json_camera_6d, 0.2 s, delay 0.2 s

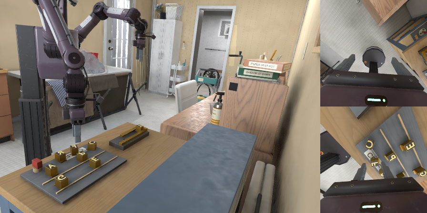R -318 113 818, -9 95 30, 47 30 -83, 44. L -137 -313 1404, -9 95 30, 24 31 -92, 110. Base. Camera 456, 9 -95 -29
{"right": {"position": [-0.318, 0.113, 0.818], "rotation": [0.878, -0.067, 0.474, 0.470, 0.304, -0.829], "gripper": 0.044}, "left": {"position": [-0.137, -0.313, 1.404], "rotation": [0.967, 0.012, 0.254, 0.238, 0.308, -0.921], "gripper": 0.110}, "base": [0.000, 0.000, 0.000]}

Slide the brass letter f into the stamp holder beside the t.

{"right": {"position": [-0.325, 0.118, 0.811], "rotation": [0.834, -0.091, 0.544, 0.544, 0.293, -0.786], "gripper": 0.044}, "left": {"position": [-0.137, -0.313, 1.405], "rotation": [0.967, 0.011, 0.254, 0.238, 0.307, -0.921], "gripper": 0.110}, "base": [0.000, 0.000, 0.000]}
